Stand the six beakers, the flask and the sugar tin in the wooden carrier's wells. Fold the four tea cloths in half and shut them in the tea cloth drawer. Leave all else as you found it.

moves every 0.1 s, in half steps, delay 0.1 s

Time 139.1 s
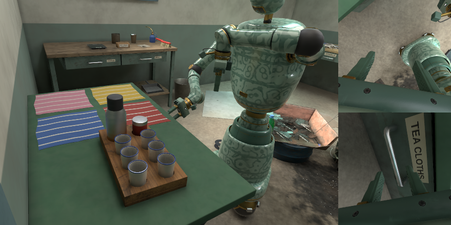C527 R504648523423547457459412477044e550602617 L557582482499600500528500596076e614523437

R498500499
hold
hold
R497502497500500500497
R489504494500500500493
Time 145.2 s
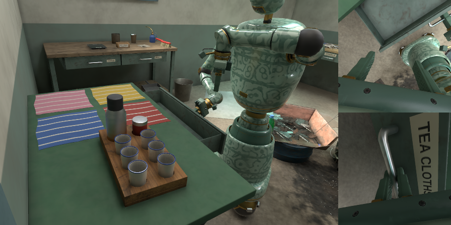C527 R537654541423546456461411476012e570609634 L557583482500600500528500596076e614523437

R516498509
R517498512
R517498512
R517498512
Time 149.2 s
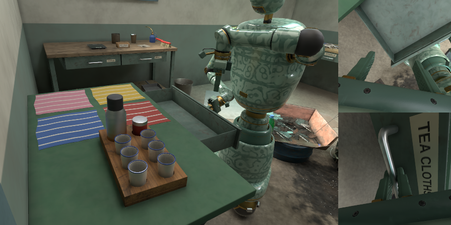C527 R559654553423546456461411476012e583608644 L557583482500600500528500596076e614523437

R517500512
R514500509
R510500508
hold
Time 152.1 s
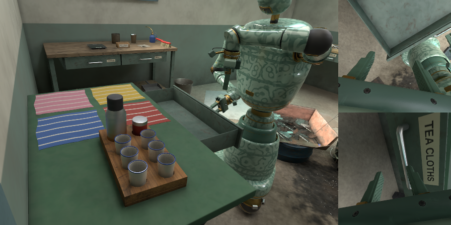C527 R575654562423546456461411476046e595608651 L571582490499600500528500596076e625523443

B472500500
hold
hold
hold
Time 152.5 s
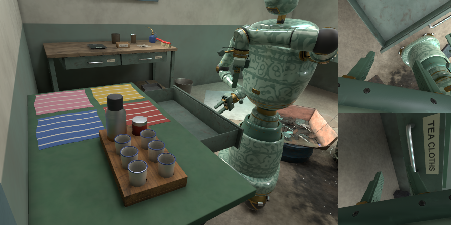C527 R583654567422545456461411476046e606608657 L580582494499600500528500596076e636523449

hold
hold
hold
hold
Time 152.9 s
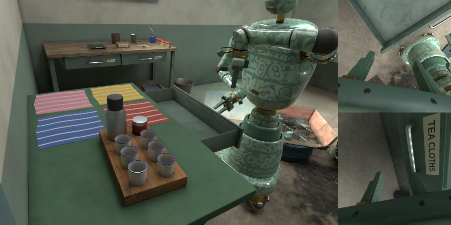C527 R583654567423546456461411476046e606608657 L579582494499600500528500596076e635523449

R498498499501500496500 L498500499
R494494498504500493500 L497500501500502500500
R487490496507500485500 L496504501500506500500
R483488494511500478500 L492506499500508500500
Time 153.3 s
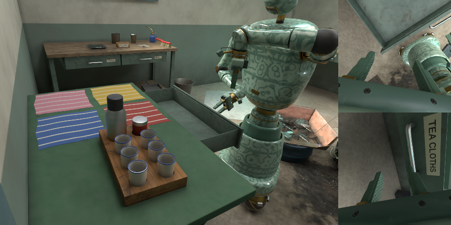C527 R582653566424549457458413474046e605607657 L578583494500600500529500596076e635523449

R477484492513500473500 L488508498500510500500
R478480491514502469500 L484510499500512500500
R478478491514502469500 L480512498500514500500
R480476491516500470500 L478514497500516500500
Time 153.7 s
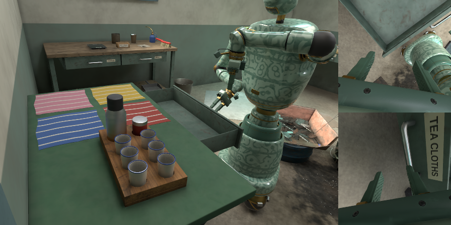C527 R577650565436567464441426467046e602607656 L575585494500600500536500593076e633525450

R481472494517500468500e482510471 L477514499499518502500
R487470496517500468500e487514464 L475516498499518502500
R489466494517500468500 L475516498499518502500
R491464495517500468504 L475516498500518500500
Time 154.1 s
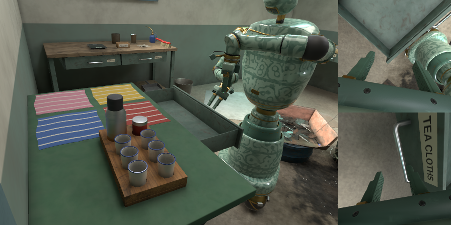C527 R574645563450582472429443460046e599609650 L571587493500600500546500589076e630529452

R491462497518500466500 L475516498500518500500
R492462497517500468504 L475516498500518500500
R489464494516500472500e512524413 L477514499499518502500
R486464491512500477500e478508427 L480512498499516502500
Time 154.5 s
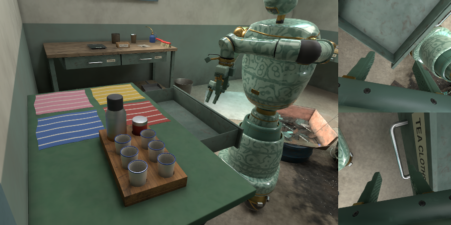C527 R571636562473595484417469453054e601615637 L565592493500600500559500581076e626533454

R478460482511498478504e395472461 L480512498500514500500
R465448474511498478500e317422486 L477514499500516500500
R450440473513500479504e301384489 L475516498500518500500
R444436471513500479500e339374478 L475516498500520500500
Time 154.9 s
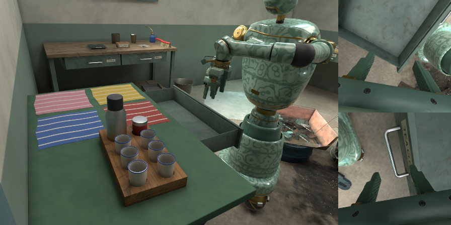C527 R565627558487599492414485451062e582609626 L560594492500600500568500573076e623537456

R442436466511500480504e384384470 L476516496499518502500
R437442460507500485500e417400464 L475514498499518502500
R431452454503500491504e439414461 L475516498500518500500
R426458450e458430456 L475514498500518500500
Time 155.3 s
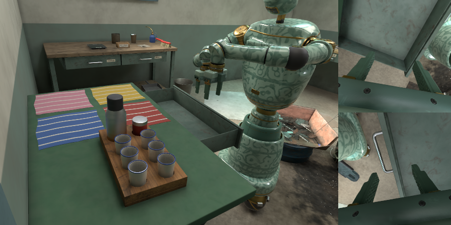C527 R552615550498600500413499450070e555585620 L555598491500600500577500563076e620540460

R422462449499500497504 L478514497499516502500
R423464447 L482512498499516502500
R427468448 L484510499499514502500
R433470455 L487508500500510500500
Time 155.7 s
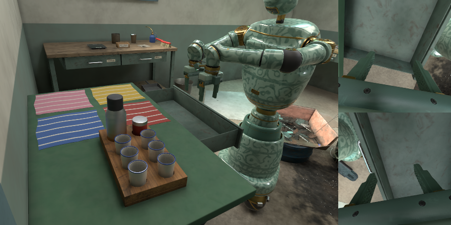C527 R536607539501600500413501450074e549574609 L550601491500600500584500553076e617544463

R445476463e503484446 L491506501500506500500
R460484474 L494502500500504500500
R477492486499500502503
R489496494
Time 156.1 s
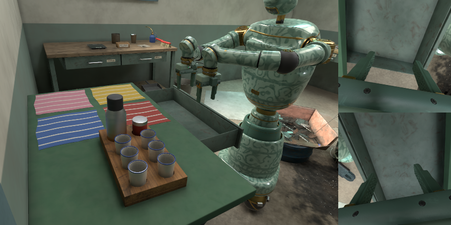C527 R526602532501600500413501450074e549569598 L548602490501600500587499550076e616545465

hold
hold
L500500500
hold
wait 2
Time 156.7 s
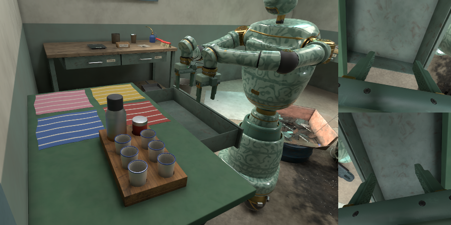C527 R525602532500600500413500450077e549569596 L548602490501600500587500550076e616545465

hold
B502500500
B504499500
B505499500
B507499500
B508498500
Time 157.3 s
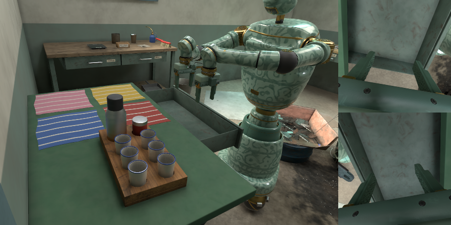C527 R523602531500600500413500450077e548569596 L547602490501600500587500550076e614545465

B510498500
B511498500
B513498500
B514497500
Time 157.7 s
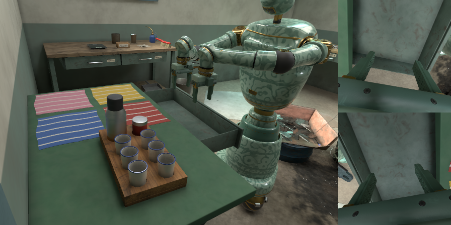C527 R520602530500600500413500450077e544569595 L544602489500600500587500550076e610545464

B515497500
B516496500
B518496500
B519496501
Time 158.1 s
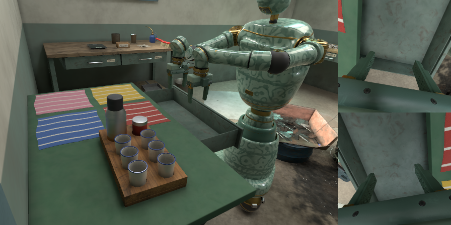C527 R514602528500600500413500450077e538569593 L537602487500600500587500550076e604545462

B519497500
B520496500
B521496500
B521496501
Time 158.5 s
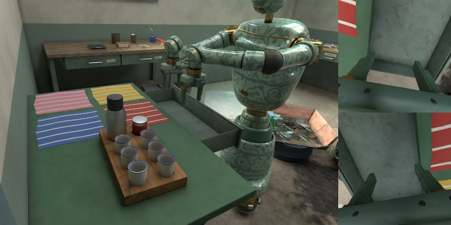C527 R506602526500600500413500450077e531569590 L529602484500600500587500550076e597545459

B522496500
B522496500
B522495500
B522495500
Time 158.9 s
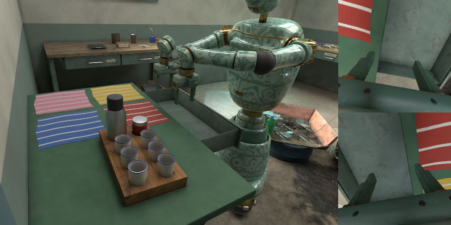C527 R497602522500600500413500450077e522569587 L521602481500600500587500550076e588545456

B523495500
B522496500
B522496501
B521496500
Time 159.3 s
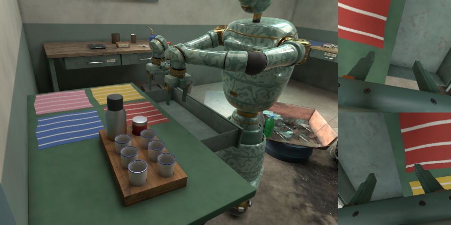C527 R489602520500600500413500450077e513569584 L513602479500600500587500550076e579545453

B521496500
B520496500
B520496500
B519496500
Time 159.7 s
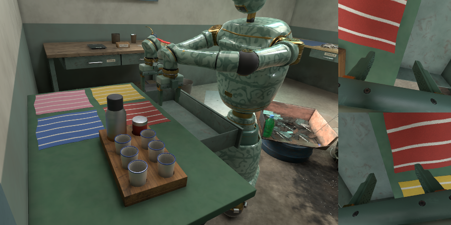C527 R480602517500600500413500450077e504569581 L503602475501600500587500550076e571545451

B518497500
B516497501
B515497500
B514497500
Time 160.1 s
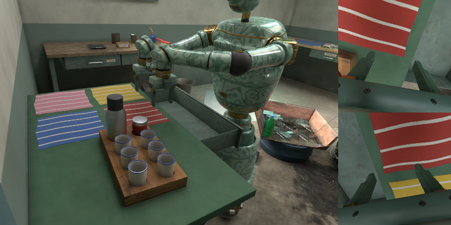C527 R472602514500600500413500450077e497569579 L496602473501600500587500550076e563545448

B513497500
B512498500
B510498500
B509498500
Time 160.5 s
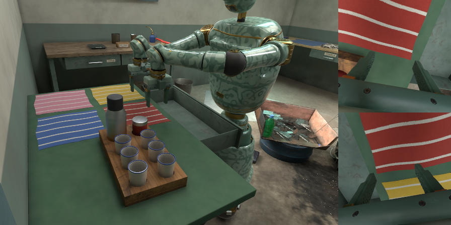C527 R467602513500600500413500450077e492569577 L491602471501600500587500550076e558545446

B507499500
B505499500
B504499500
hold
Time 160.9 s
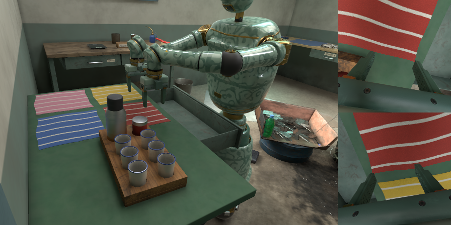C527 R464602512500600500413500450077e489569576 L488603470501600500587500550076e555545445

hold
hold
hold
hold
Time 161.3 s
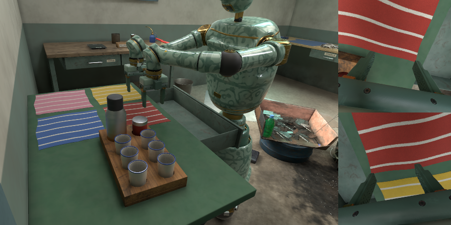C527 R464602511500600500413500450077e488569576 L487602470501600500587500550076e555545445

hold
R496504499500500500497 L496504499
R489510494500500500496 L489510494500500500497
R479522489500502500500 L477520488500502500500
R469530485500504500500 L466530482
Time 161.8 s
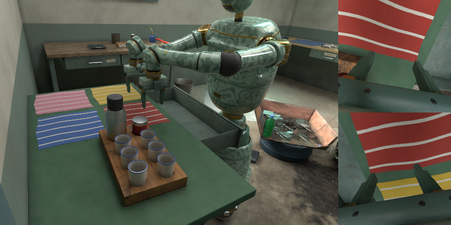C527 R463603511500600500413500450073e489569575 L486603470501600500587499550073e554546446

R463540484 L460540480499504502500
R463546484499502502497 L458544480499504502497
R471548486499502502500 L467548485
R480546491499502502500 L480546491
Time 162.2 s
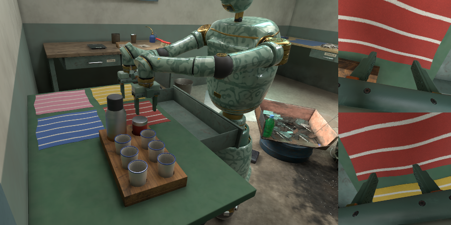C527 R455611508501600500412501452070e492571568 L478611465501600500588499548070e549551455

R491542497 L489542494
R499536497 L494536498
R500524500 L498524499
R500512500 L500514500499500502500
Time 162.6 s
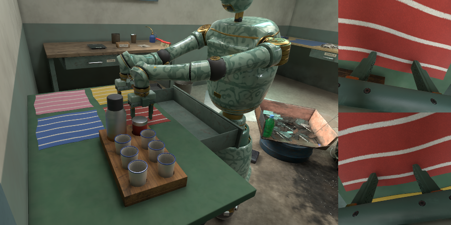C527 R453620506501600500412501452070e494572565 L475620464501600500588499548070e547556462

R500504500 L502506501
hold
hold
hold
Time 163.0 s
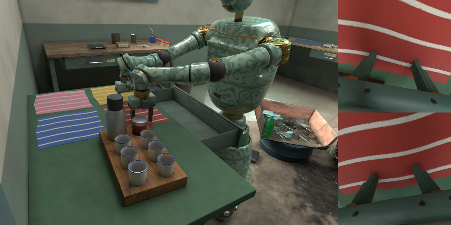C527 R452622506500600500412500452070e494573565 L475622464500600500588500548070e547557462

R501500503
R501504503 L500502500
R502506501 L500504500
R502506501 L502506501
R501506498
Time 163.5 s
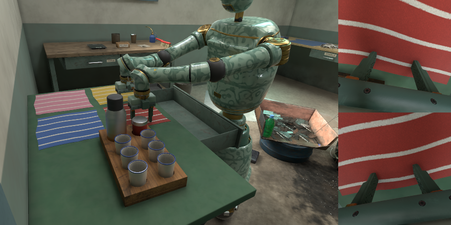C527 R453623506500600500412500453070e494573565 L475623464500600500588500548070e547557462

hold
hold
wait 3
R500506500500500500494 L502506501500500500494
hold
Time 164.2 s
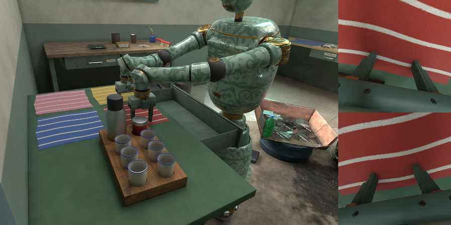C527 R452623506500600500412500453070e494573565 L475623464500600500588501548070e547557462

hold
L500506500
R502504501499500497494 L500506500501500498494
hold
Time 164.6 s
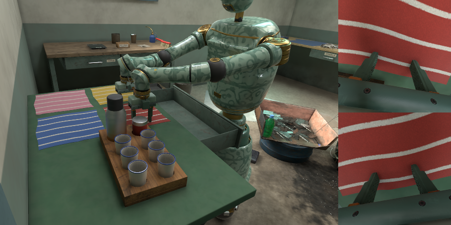C527 R452623506499600500412500453065e494573565 L475623464500600499588501548064e547557462

R500506500
R502506501500500500500
R502506501500500500493 L500504500502500501494
hold
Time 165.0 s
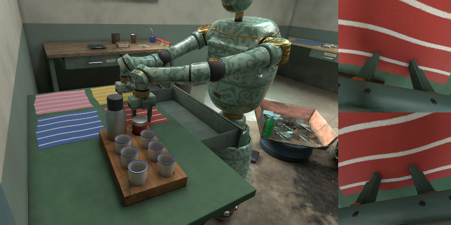C527 R453623506500600500412500453059e494573565 L475623464500600499588500548058e547557462

R500506500 L502506501
hold
R500506500500500500494 L502506501501500498494
hold
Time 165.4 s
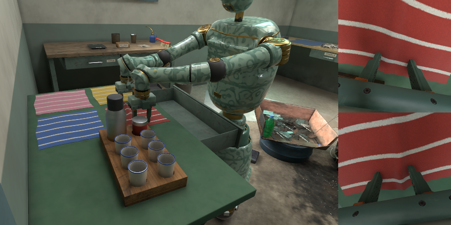C527 R453623506500600500412500453053e494573565 L475623464499600500588501548052e547557462

hold
R500504500 L502506501500500500500
R500504500500500500493 L502506501500500500493
R500506500
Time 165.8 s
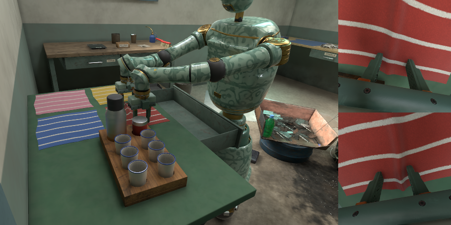C527 R453623506500600500412500453047e494573565 L475623464500600500588501548047e547557462

hold
hold
R500506500501500498494 L502506501501500498494
hold
hold
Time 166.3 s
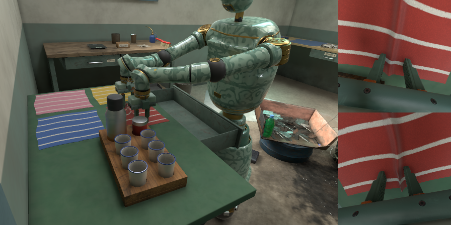C527 R453623506500600500412500452035e494573565 L475623464500600500588501548035e547557462

hold
R502504501500500500494 L502508501500502500494
hold
R502506501 L502506501501500498500
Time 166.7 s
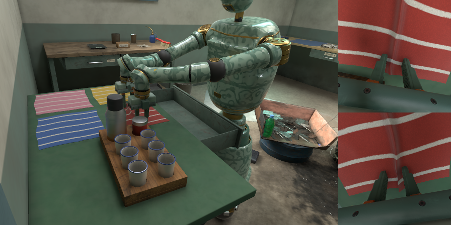C527 R453623506500600500412500453029e494573565 L475623464499600499588501547030e547557462

hold
R500506500499500497494 L502506501500500500493
hold
R502506501500500500500
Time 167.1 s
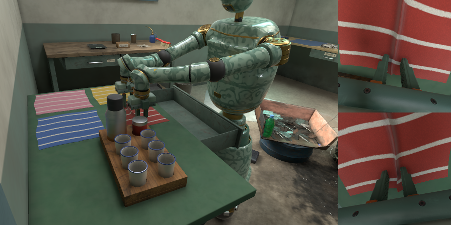C527 R453623506500600500412500452024e494573565 L475623464499600499588501547023e547557462

hold
R501506503500500500494 L502506501501500498494
hold
hold
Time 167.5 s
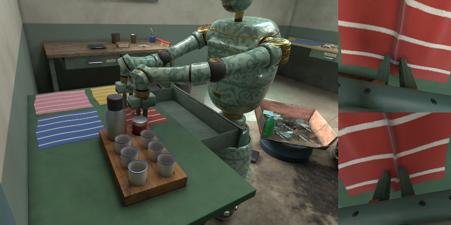C527 R453623506499600500412499452018e494573565 L475623464499600499588501547018e547557462

hold
R500506500501502498493 L504506499501500498493
hold
hold
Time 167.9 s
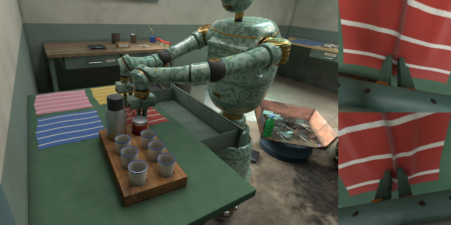C527 R453623506500600500412500453013e494573565 L475623464499600500588501548012e547557462

R501506503 L502508501
R501506503500500500495 L502508501501500498496
hold
L504506501
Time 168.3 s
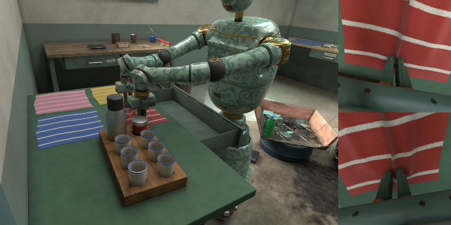C527 R453623506500600500412500453010e494573565 L475623464500600500588500547006e547557462

hold
R499506502500500500495 L504506501500500500495
hold
hold
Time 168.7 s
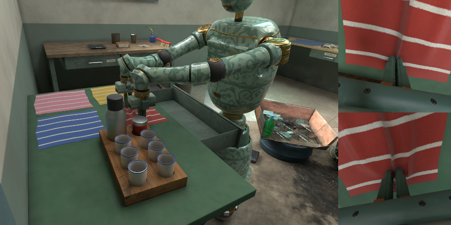C527 R453623506500600500412499453008e494573565 L475623464499600500588501547002e547557462

hold
hold
hold
L503508499
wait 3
R501500503 L502502501
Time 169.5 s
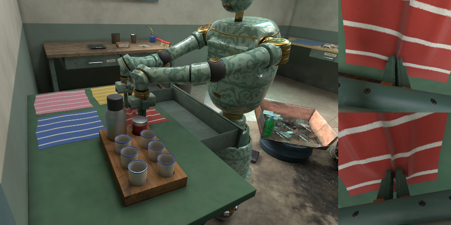C527 R453623506500600500412499453008e494573565 L475623464499600500588501547002e547557462

R501496503 L502496501
R499484502 L503484499
R499470502 L503472499
R502462501 L502462501
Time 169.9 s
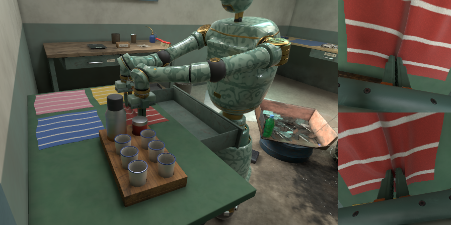C527 R452621506500600500412500453007e494573566 L475621464500600500588500547002e547557461

R502460501 L502460501
R500458500 L502458501
R500456500 L502456501
R502456501 L502458501
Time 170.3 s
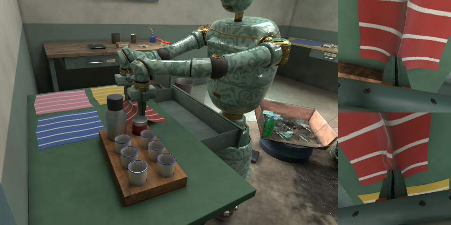C527 R452613506500600500412500453003e493570566 L475612464500600500588501548002e547553459

R502456501 L502458501
R506460502 L508460503
R512460502501498498500 L514460503
R525460502 L525462502501500498500
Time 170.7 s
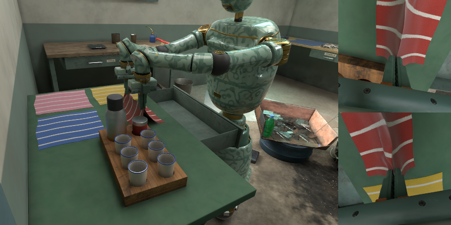C527 R453605506500600500412500453003e491567566 L476605464499600500588501547002e548549457

R535462501500498500500 L537466504501498498500
R544466502500498500500 L549470504
R552472503503496499500e482480528 L558474504501498498500e535480446
R559482505e478472535 L562484504e536482449
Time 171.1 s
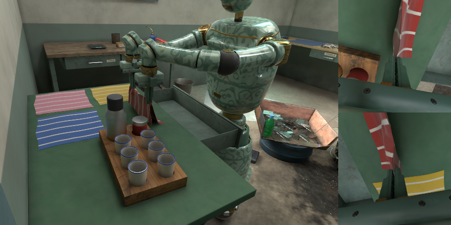C527 R459597507500600500412500452003e489565569 L482598465499600500588501548002e553546448

R563492506e482476534 L562490504
R566496505e489490526 L566498505
R566498503 L566500503
R568502504 L568502504
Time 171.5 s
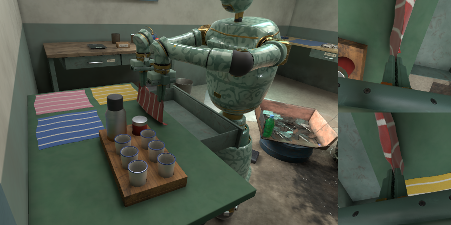C527 R473595508500600500413500451003e486561575 L497595466500600500587500549002e561543437

R566502503 L566502503
R568502504 L568502504
R568502504 L568502504
R566502503 L566502503
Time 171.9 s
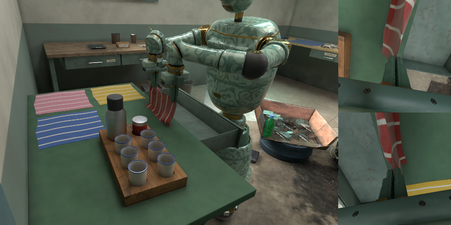C527 R487596509500600500413500451003e485560578 L510596467500600500587500549002e570542429

R564500504e503502497 L565502503
R560500503 L560502503
R552500503 L554502503
R537502502 L539502503
